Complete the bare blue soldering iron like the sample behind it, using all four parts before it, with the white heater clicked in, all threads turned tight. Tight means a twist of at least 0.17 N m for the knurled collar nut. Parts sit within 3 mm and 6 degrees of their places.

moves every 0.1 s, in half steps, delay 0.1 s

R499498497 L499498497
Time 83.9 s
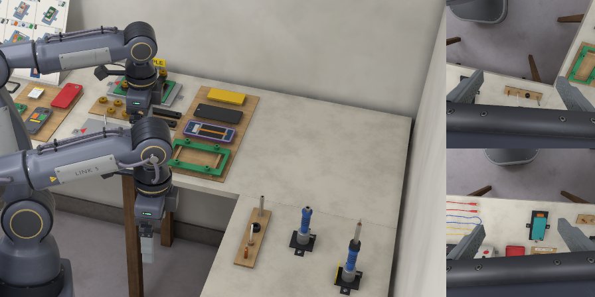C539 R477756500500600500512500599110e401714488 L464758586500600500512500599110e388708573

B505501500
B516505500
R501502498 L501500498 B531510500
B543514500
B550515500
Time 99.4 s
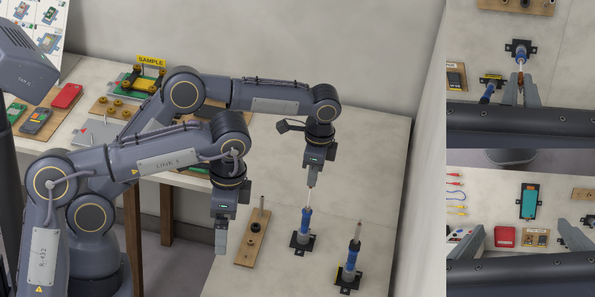C539 R510756506500600500512500599110e434714494 L565793585500600500527500596008e487725582

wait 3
L497496497
hold
hold
L497498497
hold
hold
L498500499
L498504499
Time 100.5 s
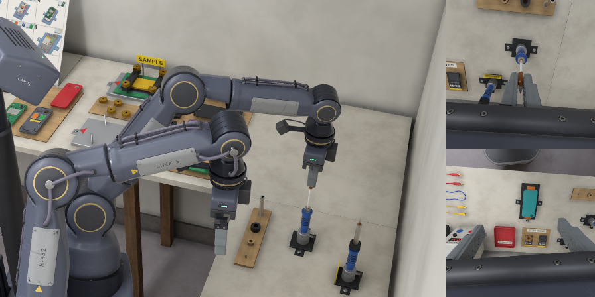C539 R510756506500600500512500599110e434714494 L565793585500600500527500596008e487725582

L496508498
L496508498
L498508499
L498508499
L498510499
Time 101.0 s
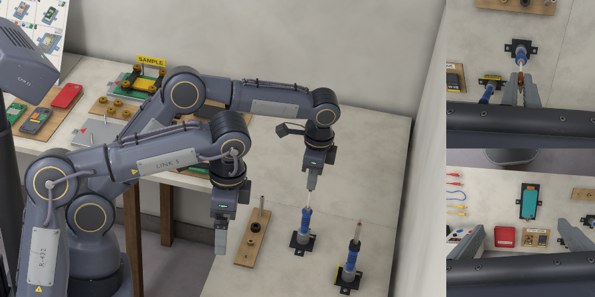C539 R510756506500600500512500599110e434714494 L565795585500600500527500596008e487726582

L496510498
L496508498
L498508499
L499510497
L497510497
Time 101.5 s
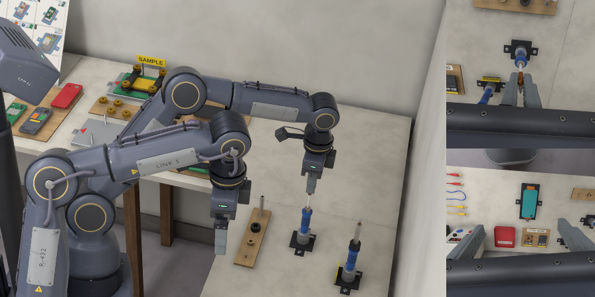C539 R510756506500600500512500599110e434714494 L565799585500600500527500596008e487726582

L496508498
L496508498
L499506497
L499502497
hold
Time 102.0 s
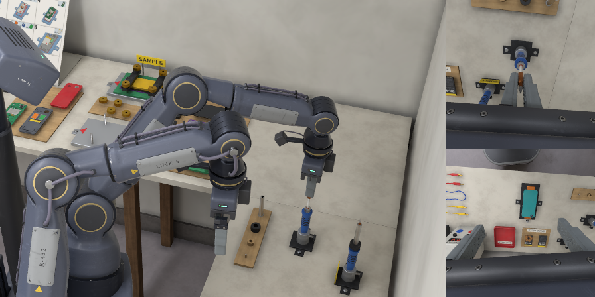C539 R510756506500600500512500599110e434714494 L565801585500600500527500596008e488727582

hold
L496498498501500498525
hold
hold
hold
hold
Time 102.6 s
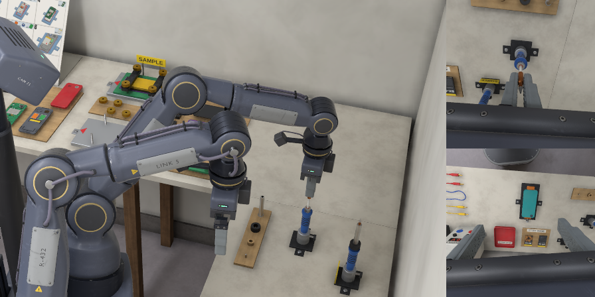C539 R510756506500600500512500599110e434714494 L565801585501600500527500596015e487726582

hold
hold
hold
L486496502
L463492510
L437494522
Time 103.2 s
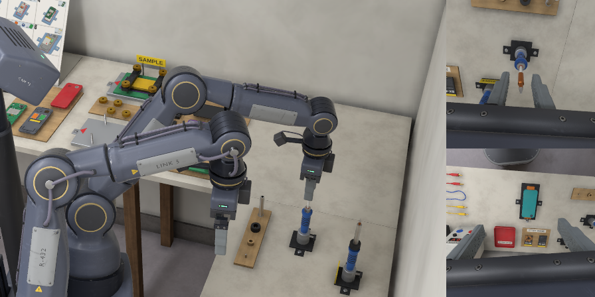C539 R510756506500600500512500599110e434714494 L564801585501600500527500596033e486726583

L423500540
L417514557
L427530564
L438550564
L452570557
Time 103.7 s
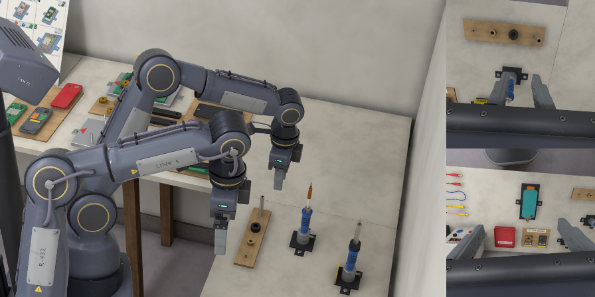C539 R510756506500600500512500599110e434714494 L545804597501600500526500596033e471718587

L470572537
L486562518
L494542504
L497518501
hold
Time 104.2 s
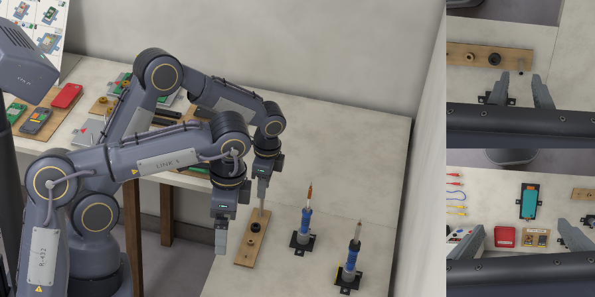C539 R510756506500600500512500599110e434714494 L538821606501600500527500596033e473721591

hold
hold
L499520497
L499542497
L499548497
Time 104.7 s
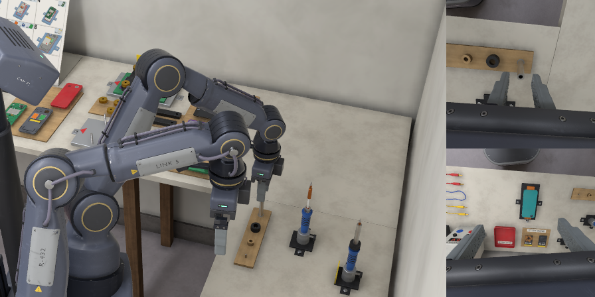C539 R510756506500600500512500599110e434714494 L538825607501600500527500596033e474722592

L498542499
L498522499
L498506499
hold
L497498497500500500467
hold
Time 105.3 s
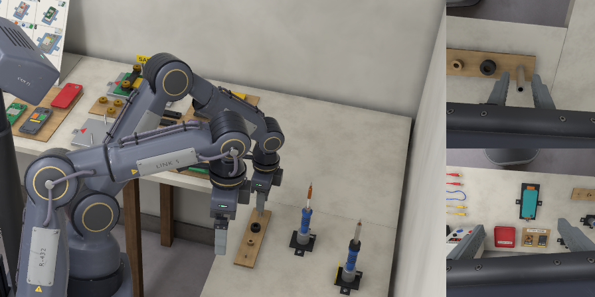C539 R510756506500600500512500599110e434714494 L538832607501600500527500596033e477725593

hold
hold
hold
hold
L498498499
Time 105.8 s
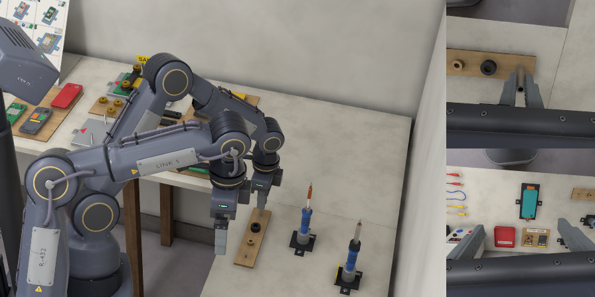C539 R510756506500600500512500599110e434714494 L538832606500600500526500596012e477725593

hold
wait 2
L498476499
L498452499
L500428496
L502412495
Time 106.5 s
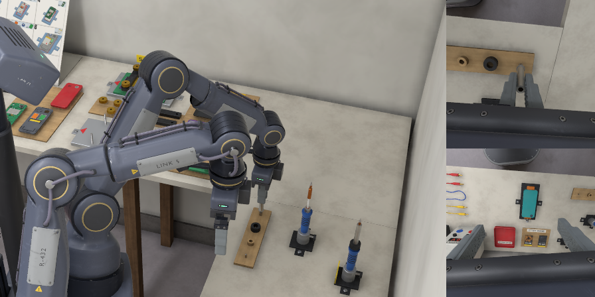C539 R510756506500600500512500599110e434714494 L538826607500600500526500596011e475723592

L509402491
L514402484
L521404479
L527406475
L534412469
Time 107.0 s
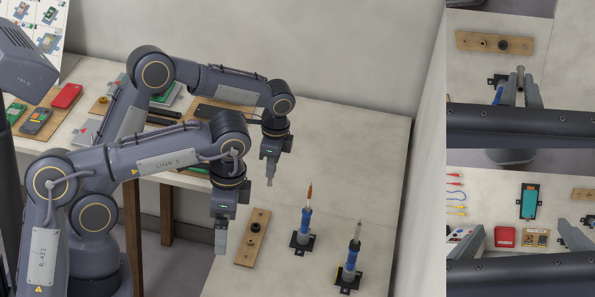C539 R510756506500600500512500599110e434714494 L542800603501600500527500596011e469718588

L541418463
L548428458
L554436452e547520488
L561450446
L561468446
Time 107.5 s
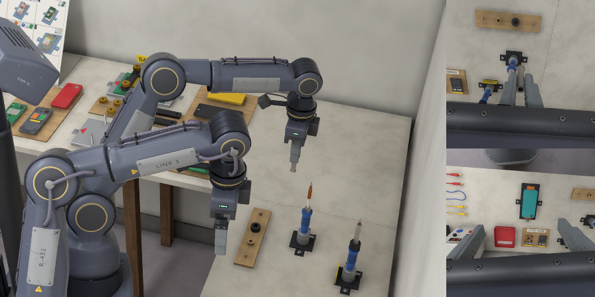C539 R510756506500600500512500599110e434714494 L556780592500600500526500596011e476719584

L545496459
L526516477
L509514491
hold
hold
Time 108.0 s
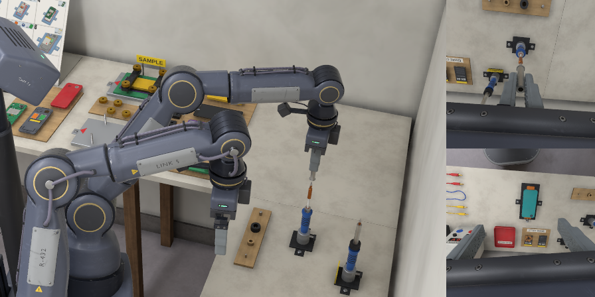C539 R510756506500600500512500599110e434714494 L565780585500600500526500596011e486725581

L498514499
L498532499
L498536499
L496532498
L496522498
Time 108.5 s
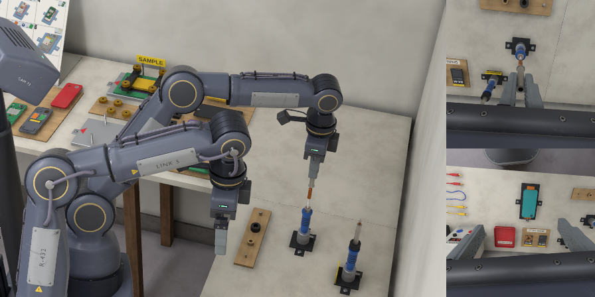C539 R510756506500600500512500599110e434714494 L565787585500600500526500596011e486725581

L499516497
L499518497
L496526498
L498534499
L498536499
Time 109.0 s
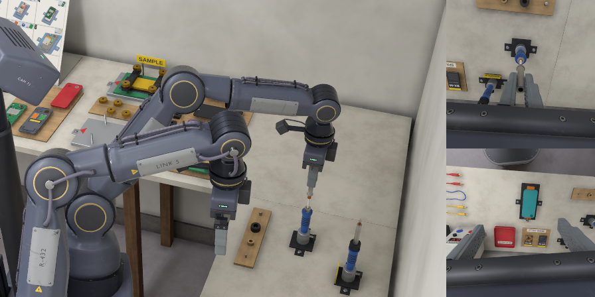C539 R510756506500600500512500599110e434714494 L565794585500600500527500596011e486726582

L496538498
L496536498
L498526499
L498518499
hold
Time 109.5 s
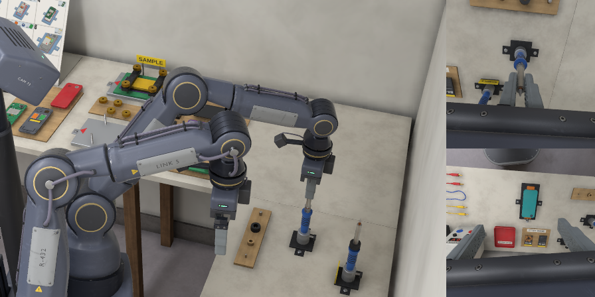C539 R510756506500600500512500599110e434714494 L565803585501600500527500596011e488727583

hold
L499498497
hold
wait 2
L496498498500500500526
hold
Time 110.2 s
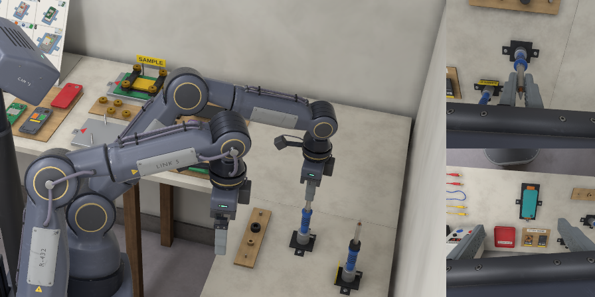C539 R510756506500600500512500599110e434714494 L565804585500600500526500596011e488727583

hold
hold
hold
hold
L488496501
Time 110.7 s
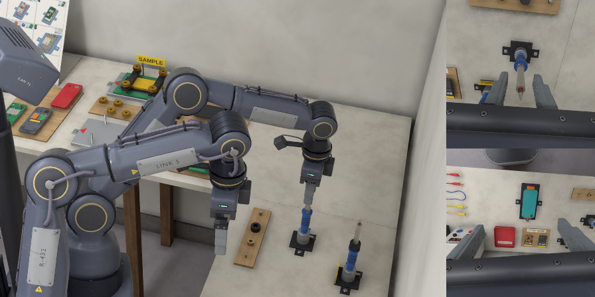C539 R510756506500600500512500599110e434714494 L565804585500600500526500596037e488727583

L469492506
L446496513
L426508519
L418526520
L422542518
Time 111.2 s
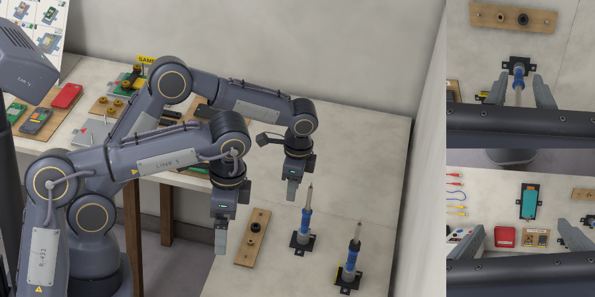C539 R510756506500600500512500599110e434714494 L552805588501600500526500596037e479722585

L433558514
L441570513
L453576512
L466578507
L477574503
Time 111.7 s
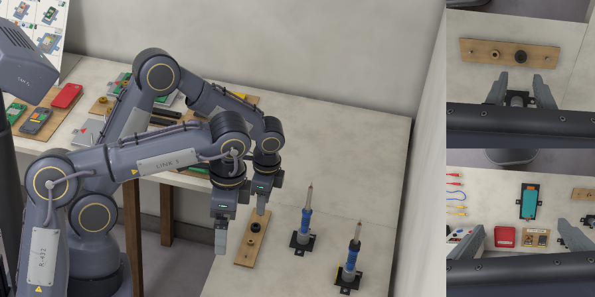C539 R510756506500600500512500599110e434714494 L536824593500600500526500596037e472719588

L487558501
L494534499
L498514499
hold
hold
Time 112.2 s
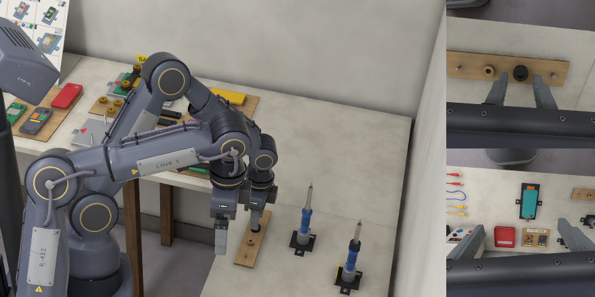C539 R510756506500600500512500599110e434714494 L534835593500600500526500596037e477723590

hold
L499508497
L499518497
L498520499
L498514499
L496506498
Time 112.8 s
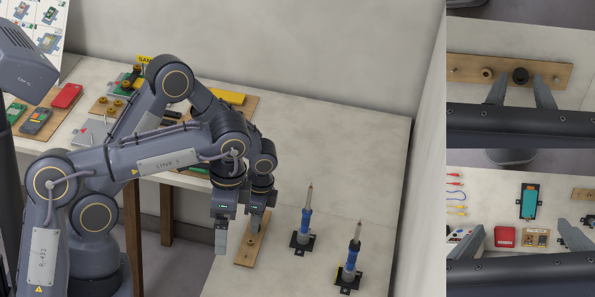C539 R510756506500600500512500599110e434714494 L534839593500600500527500596037e479724590

hold
hold
L499498497500500500463
hold
hold
L498498499
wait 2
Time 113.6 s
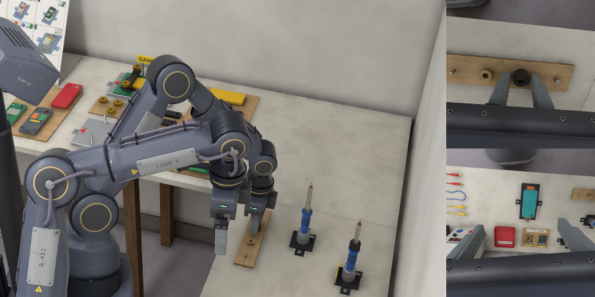C539 R510756506500600500512500599110e434714494 L534839593500600500526500596025e479725590

hold
hold
L498474499
L499446497
L502416496
L506396496
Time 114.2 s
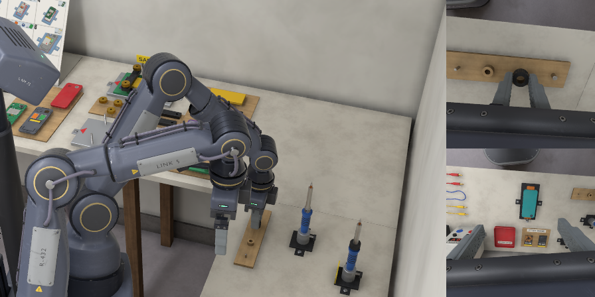C539 R510756506500600500512500599110e434714494 L534834593500600500526500596024e476722590

L514390493
L521394492
L533396491
L543398487
L557404482
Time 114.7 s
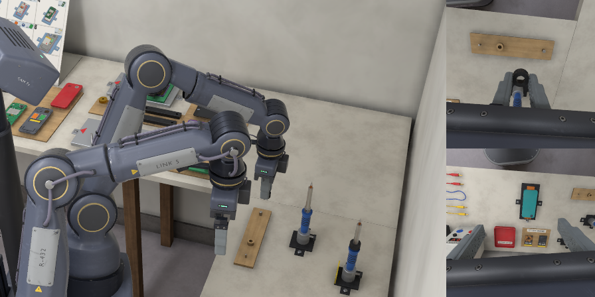C539 R510756506500600500512500599110e434714494 L540806592500600500526500596024e467716586

L566414479
L578434478
L583452476
L564486480e563538491
L541514488
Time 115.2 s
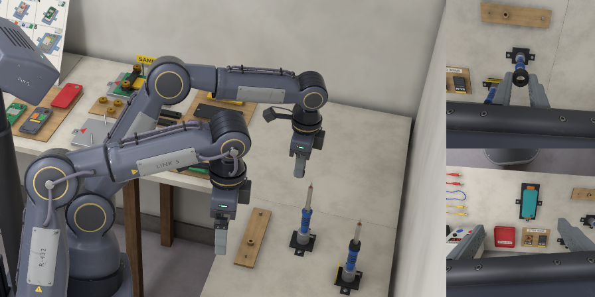C539 R510756506500600500512500599110e434714494 L559785586500600500527500596024e481721582

L520516496
L505506498
hold
hold
L496518498
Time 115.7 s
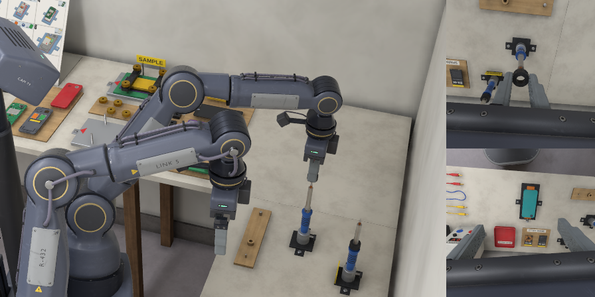C539 R510756506500600500512500599110e434714494 L565787585500600500526500596024e486725582

L496536498
L498538499
L498534499
L496524498
L496512498
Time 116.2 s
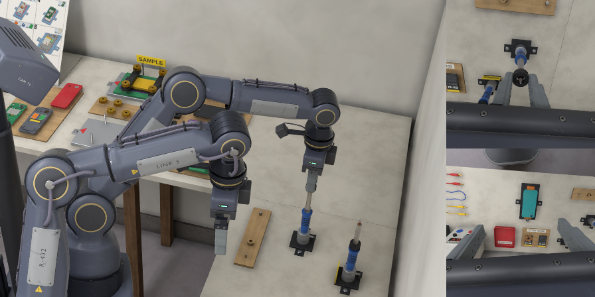C539 R510756506500600500512500599110e434714494 L565796585500600500526500596024e487726583

hold
hold
hold
L499518497502486501500
L499538497502474501500
L499550497500468500500
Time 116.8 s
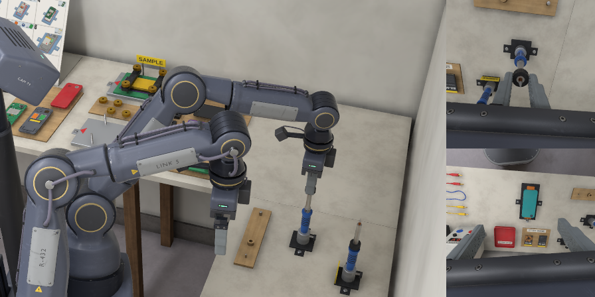C539 R510756506500600500512500599110e434714494 L565799585500600500523500597024e487727583

L496546498500468500500
L496540500500474500500
L498526499501484498500
L498518499
L497512497500506500500
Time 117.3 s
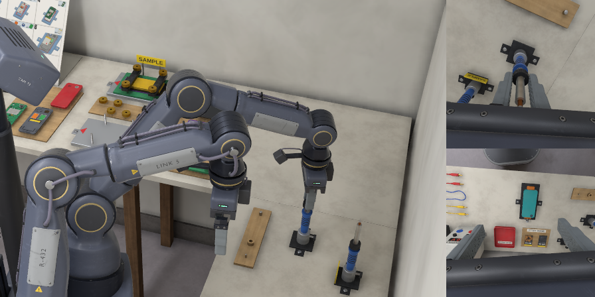C539 R510756506500600500512500599110e434714494 L565811585500600500498500600024e490728582

L497504497500546500500
L498502499500588500500
L498502499500608500500
L498502499500614500500
L498502499500612500500
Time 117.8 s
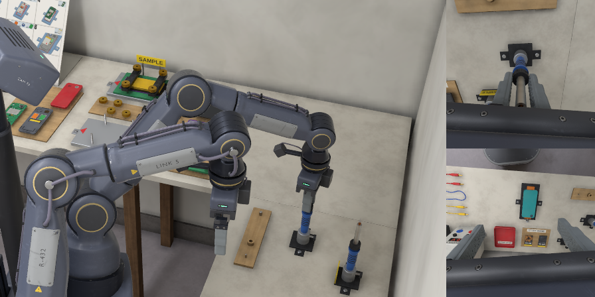C539 R510756506500600500512500599110e434714494 L565812585500600500549500587024e489730585

L498502499500612500500
L498500499500614500500
L498500499500614500500
L498500499500614500500
L498500499500612500500e501516522
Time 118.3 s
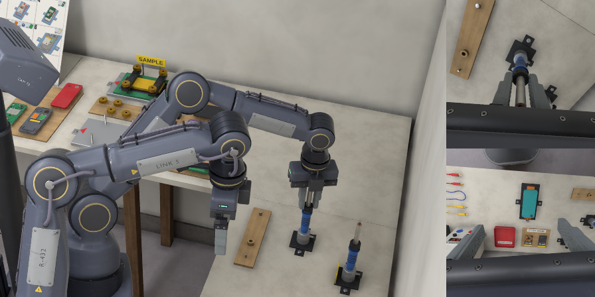C539 R510756506500600500512500599110e434714494 L564812585500600500600500501024e489732590

L498500499500610500500
L498500499500614500500
L498500499500612500500
L500500500500604500510
L500500500500566500500
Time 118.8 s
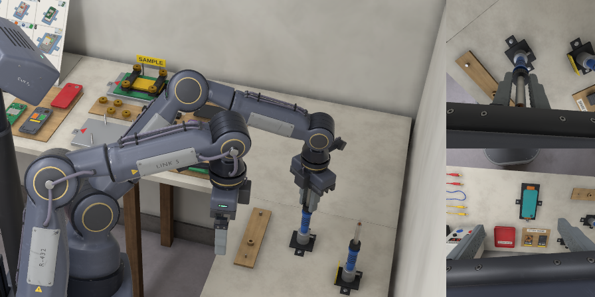C539 R510756506500600500512500599110e434714494 L564812585500600500551500414024e489736595

L500500500501526498500
hold
hold
hold
L497496497500492500500
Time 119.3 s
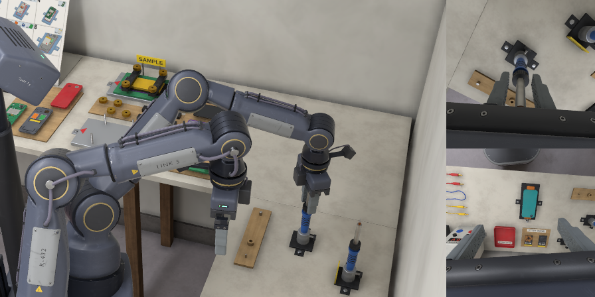C539 R510756506500600500512500599110e434714494 L565813585500600500524500403034e489737596

L497498497500454500500
L498498499500412500500
L498498499500392500500
L498496499500390500500
L497496497500390500500e503494488
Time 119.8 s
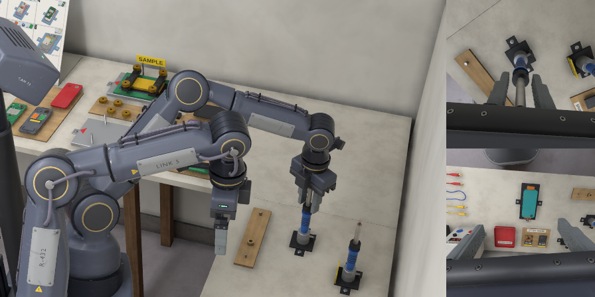C539 R510756506500600500512500599110e434714494 L565813585500600500571500430034e489735593

L497498497500390500500
L498500499500390500500
L498498499500392500500
L498496499500388500500
L497496497502390501500
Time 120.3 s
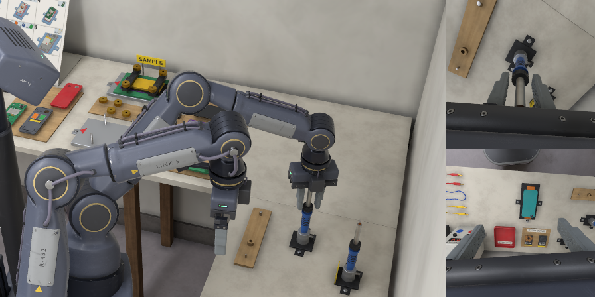C539 R510756506500600500512500599110e434714494 L565813585500600500597500526034e489732589

L497498497502390501500
L498498499501390498500
L498498499501388498500
L498498499500390500500
L497498497500388500500
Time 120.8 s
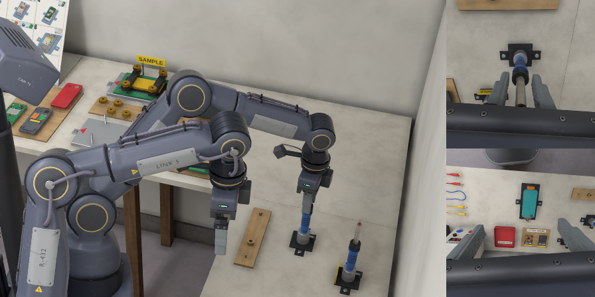C539 R510756506500600500512500599110e434714494 L565812585500600500526499597034e490729584

L496498498500388500500
L498498499500388500500
L498498499500392500500
L499498497501388498500e504496486
L498498499501388498500
